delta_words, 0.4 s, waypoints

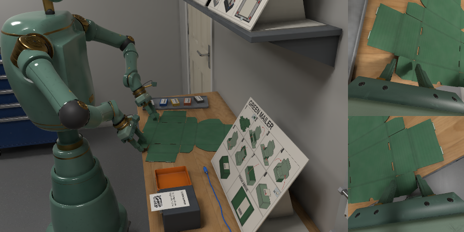R -176 711 1198, 53 84 10, -14 21 -97, 54. L -137 709 1477, 49 83 -26, -13 -23 -97, 52. Base. Camera 735, -2 44 90, 100 5 0

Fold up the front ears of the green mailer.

R right 2 up 20 away 14 tipaway 3 L left 2 up 20 near 14 tipnear 3 B500500500
